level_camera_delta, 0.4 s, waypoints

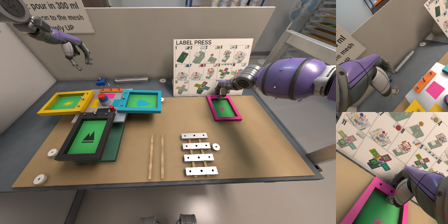R 291 436 483, 0 100 0, -4 0 100, 24, tips 15 29 124, 23 68 125, 6 68 124, -10 41 58. L -363 234 468, 0 100 0, -22 0 -98, 38, tips 15 -20 125, 24 -74 125, 6 -74 126, -10 -41 66. Base. Head -3 50. Camera 464, 0 76 65, 100 0 0

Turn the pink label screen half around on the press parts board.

R494475496500491500485t502526491i499487496m500488496r500501499 L500500500500500500501t500500500i500500500m500500500r500500500
